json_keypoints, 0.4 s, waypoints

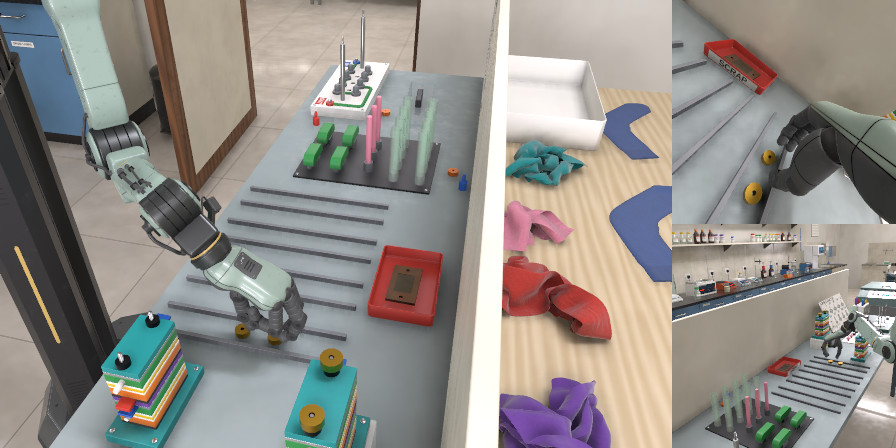R 323 -470 50, 0 -1 -100, 86 -50 0, 42, tips 20 26 148, 31 87 150, 8 87 150, -13 49 80. Base. Camera 263 -1124 731, 21 78 -59, 96 -27 -1
{"arm": {"points": [323.0, -469.0, 169.8, 296.2, -454.1, 49.7, 349.5, -485.1, 49.8], "thumb": [19.5, 26.2, 148.3], "index": [30.6, 87.0, 149.6], "middle": [8.5, 87.0, 149.6], "ring": [-13.5, 48.8, 79.6]}, "base": [0.0, 0.0, 0.000]}

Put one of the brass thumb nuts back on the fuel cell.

{"arm": {"points": [332.8, -461.1, 143.4, 305.8, -446.1, 23.3, 359.4, -477.3, 23.4], "thumb": [19.6, 25.9, 148.3], "index": [30.6, 87.4, 149.9], "middle": [8.4, 87.2, 149.7], "ring": [-13.5, 48.8, 79.7]}, "base": [-0.1, 0.0, 0.000]}
